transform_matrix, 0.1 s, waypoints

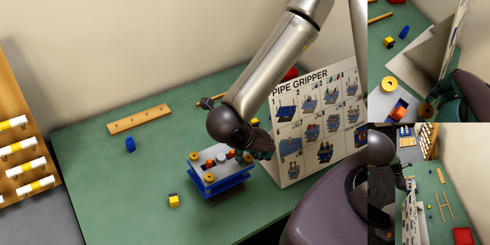R 353 -18 128, 0 1 -100, -11 -99 -1, 16, tips 15 25 124, 15 69 126, 7 43 71, -10 39 63, -21 39 58. Camera 64 433 807, 53 -43 -73, -63 -78 0
matrix: 0.993 -0.115 0.000 0.353 -0.115 -0.993 0.005 -0.018 -0.001 -0.005 -1.000 0.128; gripper: 0.016; thumb: 0.015 0.025 0.124; index: 0.015 0.069 0.126; middle: 0.007 0.043 0.071; ring: -0.010 0.039 0.063; little: -0.021 0.039 0.058

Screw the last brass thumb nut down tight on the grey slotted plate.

matrix: 0.743 0.669 -0.002 0.352 0.669 -0.743 0.002 -0.017 0.000 -0.002 -1.000 0.128; thumb: 0.015 0.026 0.124; index: 0.016 0.069 0.125; middle: 0.006 0.044 0.074; ring: -0.010 0.039 0.065; little: -0.021 0.040 0.058
